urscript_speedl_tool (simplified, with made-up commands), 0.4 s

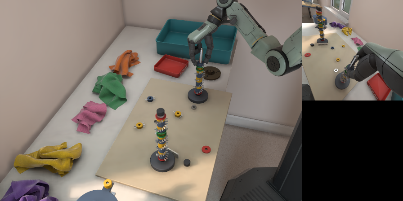R 176 742 1042, 4 96 -28, -99 -1 -17, 15, tips 20 33 149, 21 79 151, 9 54 76, -14 52 67. Camera 960, -3 68 73, 100 5 0

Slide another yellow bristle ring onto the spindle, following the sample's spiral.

speedl(in_tool([-0.026, -0.001, -0.033, 0.00, 0.00, 0.00]), a=5)
rq_move(196)
set_thumb([0.000, -0.026, 0.000])
set_index([-0.003, 0.027, -0.003])
set_middle([0.000, -0.005, 0.021])
set_ring([0.003, -0.008, 0.018])
